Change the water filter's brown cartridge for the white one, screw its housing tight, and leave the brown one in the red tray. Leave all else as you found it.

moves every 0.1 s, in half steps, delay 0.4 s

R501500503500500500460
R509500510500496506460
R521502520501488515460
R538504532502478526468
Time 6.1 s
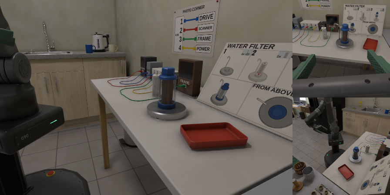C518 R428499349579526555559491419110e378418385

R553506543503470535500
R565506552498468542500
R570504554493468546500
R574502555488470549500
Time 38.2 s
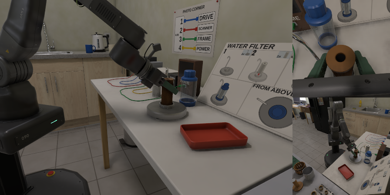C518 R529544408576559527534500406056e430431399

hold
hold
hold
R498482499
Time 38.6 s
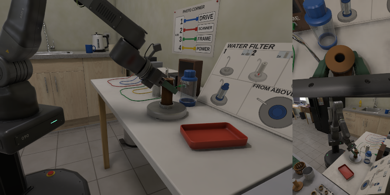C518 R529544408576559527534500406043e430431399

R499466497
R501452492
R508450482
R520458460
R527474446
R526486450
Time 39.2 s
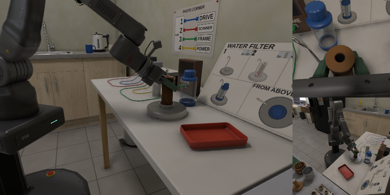C518 R529539407576559528534500406043e426429401

R519494462
R508496482
R500496494
hold
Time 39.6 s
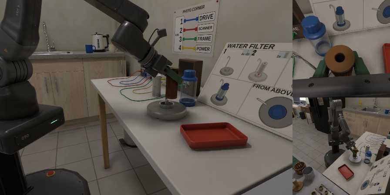C518 R533532399576560527534500406043e426429398

hold
R512502479
R524506453
R537508430
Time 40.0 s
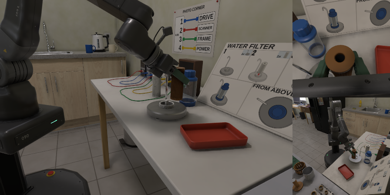C518 R535531395576559527534500406043e427430397

R543508417501502498500
R547512412
R547516412
R546526414
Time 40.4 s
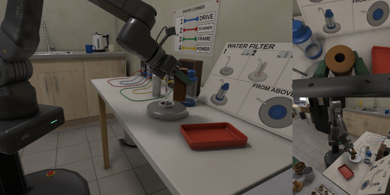C518 R539533388576560527534500406043e431433393

R541536423
R530548445
R515550467
R506540489
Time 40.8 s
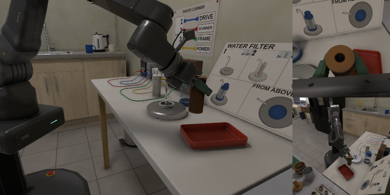C518 R550536369576559527534500406043e441442382

R501524498500500500519
R497510501
hold
hold
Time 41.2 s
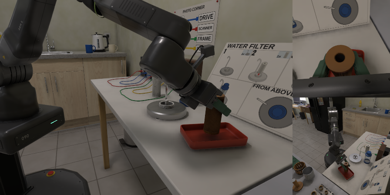C518 R556547358576559527534500406043e448450376

hold
hold
hold
hold
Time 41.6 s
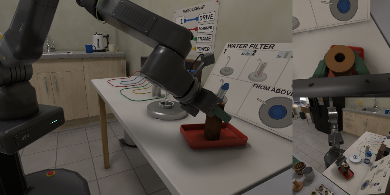C518 R556549358576559527534500406062e449451376

R487474495
R473448493500500500513
R458424494
R447418501500496500500
R436430520500494500500
R431450542499492502500
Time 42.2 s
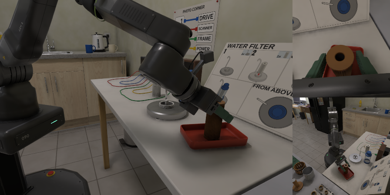C518 R553544357576559527534500406062e445448376

R434468568499490502500
R441480587500488500500
R445490598500488500500
R451494601499488502500
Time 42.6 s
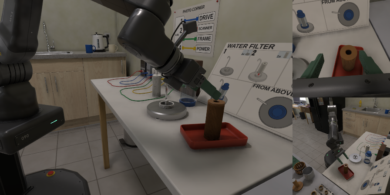C518 R540529362575559530537500407075e432436381

R454496603499488502500
R457498601499490502500
R457500601499490502500
R458500604500488500500
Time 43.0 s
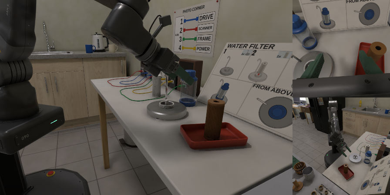C518 R528526382572560536545500410075e422428390

R459498602500488500500
R459500602499490502500
R461500603499490502500
R463502603500488500500
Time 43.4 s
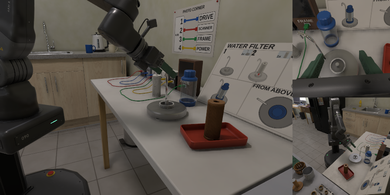C518 R519527404568560541551500414075e415424399

R466506605502488501500
R473510605502490501500
R484518602499490502500
R495524595499490502500
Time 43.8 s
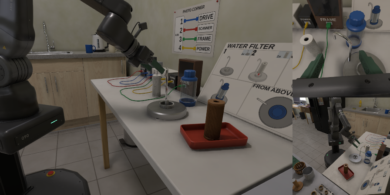C518 R511527427565561546558499419075e409421406

R510528569
R520524541
R516514516501498498500
hold
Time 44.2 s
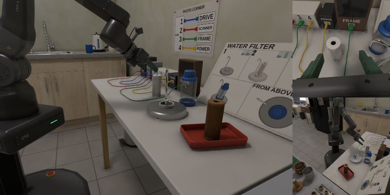C518 R508531449560562550564500423075e412422414

hold
hold
R498498499
hold
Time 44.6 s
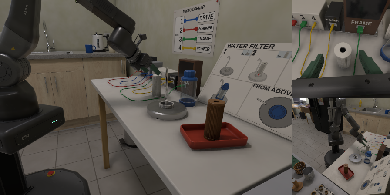C518 R511535455560562551565500424075e417425416

R504510506
R518532515
R530550523
R535558527
R530552525500500500481
R521538518
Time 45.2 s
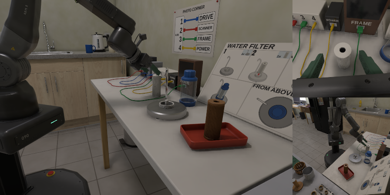C518 R512536456560561551565500424075e421427417

R512520508
R504506501
hold
hold
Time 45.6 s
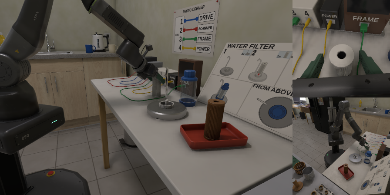C518 R519548462560562551565500424075e433434421

R498498499500500500475
hold
hold
hold
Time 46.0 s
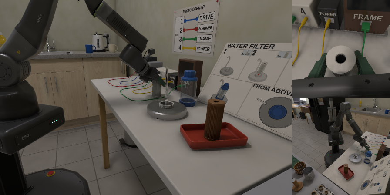C518 R520550462560562551565500424056e434435421

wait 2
R495470496
R494440487
R483426463
R475432437
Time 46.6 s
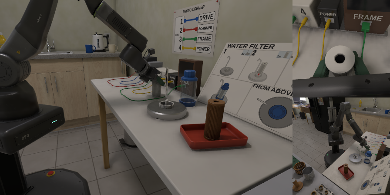C518 R520550462560562551565500424042e434435421

R468452413
R467472400
R471484393
R480488392500502500500
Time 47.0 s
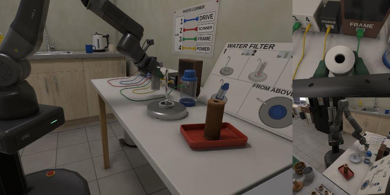C518 R517537455560562551565500424042e422427417

R503490393
R527490397
R555494413
R572500432
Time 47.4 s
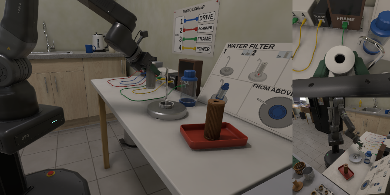C518 R512532432560562551564500424042e415424407

R562512456
R538522475
R516516491
hold
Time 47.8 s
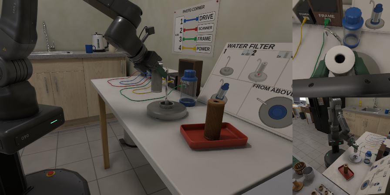C518 R522531413560562551565500424042e423427399

hold
hold
R501508503
R501518503
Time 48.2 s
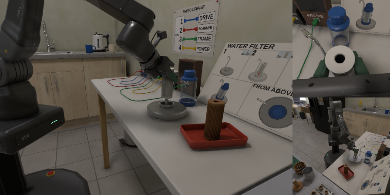C518 R527535409560562550564500423042e428430397

R501522503
R498520499
R498520499
R500524500
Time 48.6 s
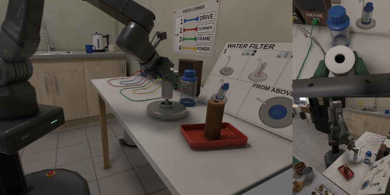C518 R528537410560562550564500423042e430431397

R497522501
R497518501
R497510501
hold
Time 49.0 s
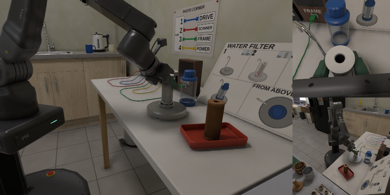C518 R528542410560562550564500423042e433433396

hold
R497502501502500501520
hold
R499502502500500500500
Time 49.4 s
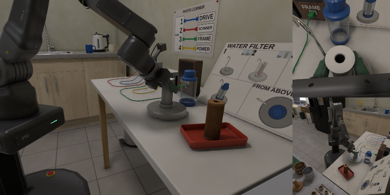C518 R528544410561562550564499423042e435434396

hold
hold
hold
hold
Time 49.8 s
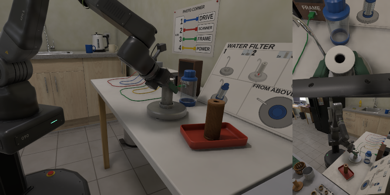C518 R528545410561561550564500423057e435435395

hold
R488474492
R480448485496496499500
R474438483474478489500
R476440490451458481505
R483446500438442477500
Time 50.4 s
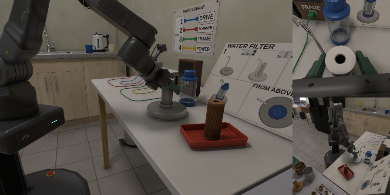C518 R528544410560562551564500423062e433434396

R490454511433432475500
R496464524432428477500
R502468532436424478500
R507474534439420481500
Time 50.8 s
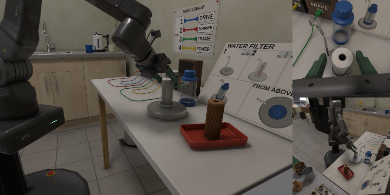C518 R523531407556568547578476442062e422427399

R516478535441418482500
R523482533446416486500
R526484530449414489500
R531486527453412490500
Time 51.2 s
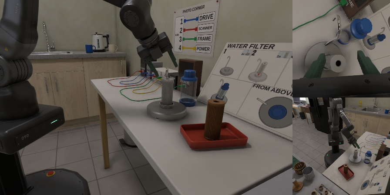C518 R523524412545581538585448511067e419425406

R533488526456410493500
R535492521459406497500
R538494519462404500500
R538494517465404503500
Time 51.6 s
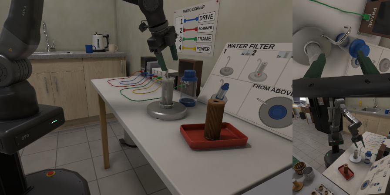C518 R528520419532591527550460577067e426429411

R539496515469404504500
R539498515474402508500
R540502514477404511500
R536508512483424511500
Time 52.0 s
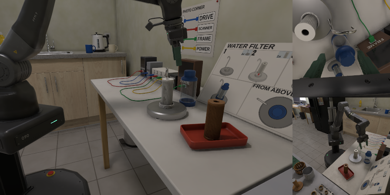C518 R537518424517597515483487598067e439438417

R530514512489446507500
R517510506495472502500
hold
R497496497500500500500
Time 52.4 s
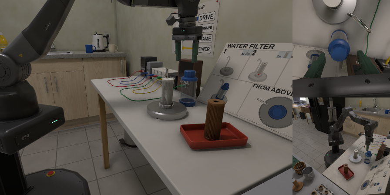C518 R546519427503600503423500564067e453452423

R496498499
R498502499
R500518500
R498534499
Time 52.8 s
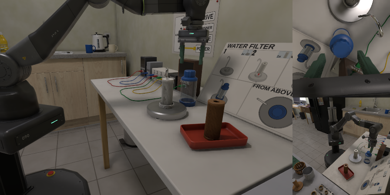C518 R549521428500600500413500549067e456456424

R498544499
R498542499500500500489
R498536499
R496524499
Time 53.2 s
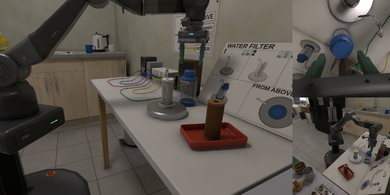C518 R549523429500600500413500549067e457457424

R496512499
hold
hold
R498496499501500498476
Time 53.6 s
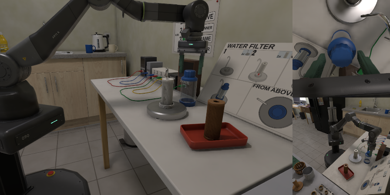C518 R549532429500600500413500549060e458458425

hold
hold
hold
hold
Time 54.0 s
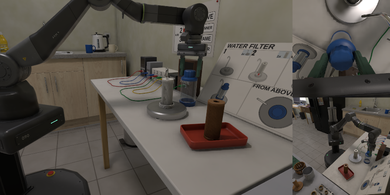C518 R549533429500600500413500549047e458458425

hold
hold
hold
R499496497
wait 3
R496470499500498500500
R496442499500490500500
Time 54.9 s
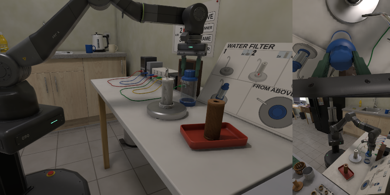C518 R549533429500600500413500549046e458458425

R496420499500464500500
R497412497500438500500
R496406494500424500500
R490410492500418500500
R480420485500418500500
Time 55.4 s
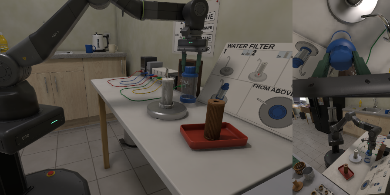C518 R549525428500600500410500543046e457456424

R469430473500420500500
R456440462502418501500
R446448454502416501500
R440458448500414500500
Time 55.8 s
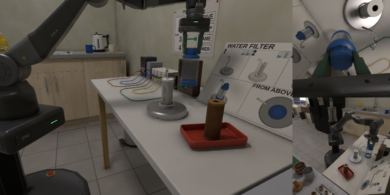C518 R548506427500600500401500486046e455453423

R437468444500414500500
R435484444500414500500
R438500447500420500500
R452516460500444500500
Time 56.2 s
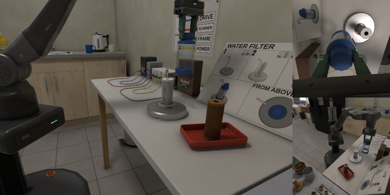C518 R538494419500600500428500431046e444442418

R472526478500468500500
R486518491500486500500
R494504498500496500500
R498498499
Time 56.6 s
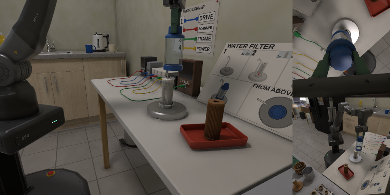C518 R525493407500600500480500402046e432432412

hold
hold
hold
R496522499
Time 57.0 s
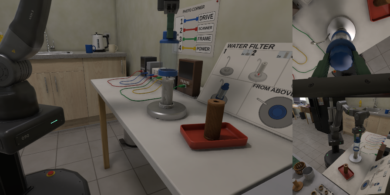C518 R523496406500600500490500401046e431432412

R496546499
R496562499
R496566499
R496568501
R498564499
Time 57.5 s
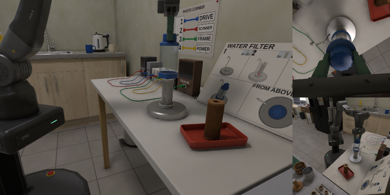C518 R523502406500600500490500401046e431432412

R498550499
R498536499
R496526499
R496520499
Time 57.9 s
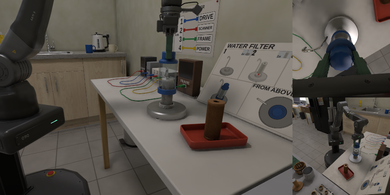C518 R523517406500600500490500401046e434434412

R498510499
hold
hold
R497496501500524500500
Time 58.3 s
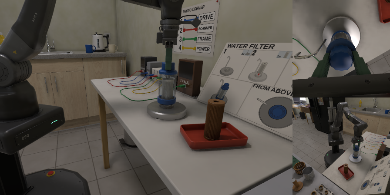C518 R523524406500600500490500401046e435435412

R497496501500554500500
R497496501500580500500
R497496501500596500500
R497496501500604500500
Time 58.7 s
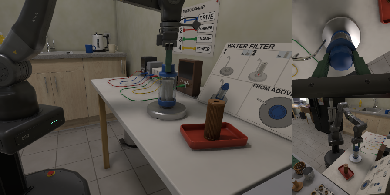C518 R523524405500600500483500402046e436435412

R496496499500608500500
R496496499500608500500
R496496499499608502500
R496496501499608502500
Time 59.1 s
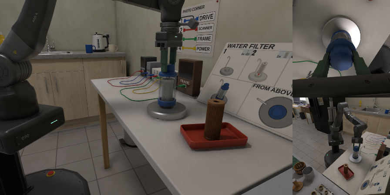C518 R523525406500600500425500434046e436435412

R496496501499606502500
R496496501499606502500
R496496501499606502500
R496496501499606502500
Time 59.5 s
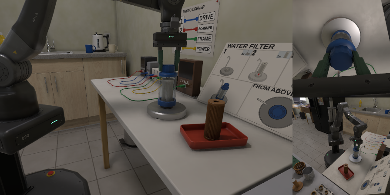C518 R523525406500600500400500509046e435435412

R496496501499606502500
R496496501499606502500
R496496501499606502500
R496496501502608501500
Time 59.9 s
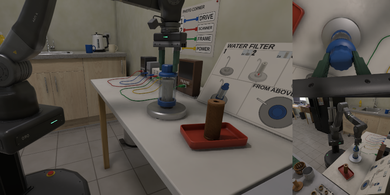C518 R523525406501600500438500578046e435435412

R496496501502608501500
R496496501502606501500
R496496501502606501500
R496496501502606501500
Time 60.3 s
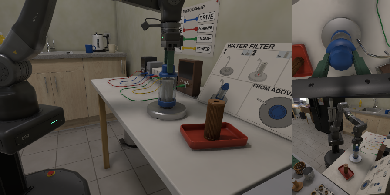C518 R523525405501600500513500599046e436435413

R496496501502606501500
R497496501502606501500
R497496501500606500500
R497496501500606500500
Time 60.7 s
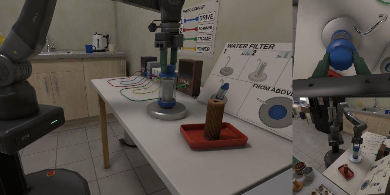C518 R523525405500600499581500559046e436435412

R497496501500608500500
R497496501500608500500
R497496501500606500500
R497496501500606500500
